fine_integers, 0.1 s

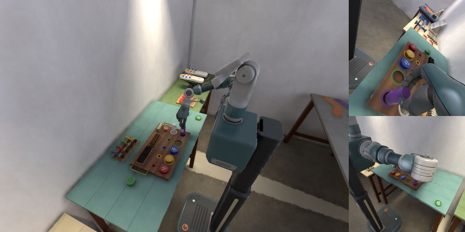R 336 -284 941, 0 0 -100, 0 100 0, 22, tips 14 28 124, 23 64 125, 5 65 125, -10 43 56, -22 42 51. Base. Camera 84 564 1754, 28 -71 -64, -92 -39 3
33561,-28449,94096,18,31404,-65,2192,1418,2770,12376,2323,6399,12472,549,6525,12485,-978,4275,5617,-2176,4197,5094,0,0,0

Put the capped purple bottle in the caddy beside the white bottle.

33469,-28093,93038,18,31394,86,713,1617,5163,11581,2168,5355,12124,540,5308,11999,-989,4299,5613,-2111,4118,5157,-26,5,2
